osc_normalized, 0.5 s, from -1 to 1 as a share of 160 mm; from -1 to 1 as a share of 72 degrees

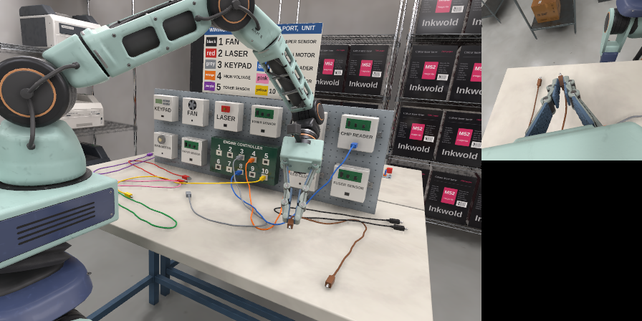R 343 -353 104, -69 -18 -70, -25 97 0, 11. Base. Camera -257 -544 369, 85 46 -24, 49 -87 7

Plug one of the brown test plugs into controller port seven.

[0.130, 0.558, -0.003, -0.001, 0.001, 0.452, 1.00, 0.000, 0.000, 0.000]
